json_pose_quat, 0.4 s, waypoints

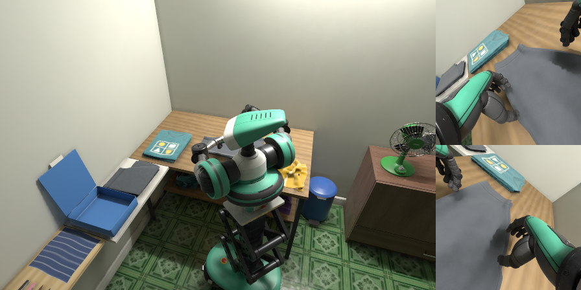R 644 -313 90, -8 7 -99, 68 73 0, 60, tips 15 10 124, 21 84 126, 4 84 125, -12 85 121, -28 87 109. L 515 -151 87, 5 -9 -100, -83 -56 1, 60, tips 15 -10 124, 21 -84 125, 4 -84 125, -13 -85 121, -27 -87 109. Base. Camera -735 597 1238, 69 -38 -61, -50 -87 -3
{"right": {"position": [0.644, -0.313, 0.090], "rotation": [0.049, -0.366, -0.929, -0.018], "gripper": 0.060, "thumb": [0.015, 0.010, 0.124], "index": [0.021, 0.084, 0.126], "middle": [0.004, 0.084, 0.125], "ring": [-0.012, 0.085, 0.121], "little": [-0.028, 0.087, 0.109]}, "left": {"position": [0.515, -0.151, 0.087], "rotation": [0.027, 0.881, -0.470, 0.041], "gripper": 0.060, "thumb": [0.015, -0.010, 0.124], "index": [0.021, -0.084, 0.125], "middle": [0.004, -0.084, 0.125], "ring": [-0.013, -0.085, 0.121], "little": [-0.027, -0.087, 0.109]}, "base": [0.000, 0.000, 0.000]}

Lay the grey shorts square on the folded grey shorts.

{"right": {"position": [0.643, -0.314, 0.022], "thumb": [0.015, 0.009, 0.124], "middle": [0.004, 0.085, 0.125], "little": [-0.027, 0.086, 0.109]}, "left": {"position": [0.516, -0.157, 0.022], "middle": [0.004, -0.085, 0.125], "little": [-0.028, -0.087, 0.109]}, "base": [0.000, 0.000, -0.001]}
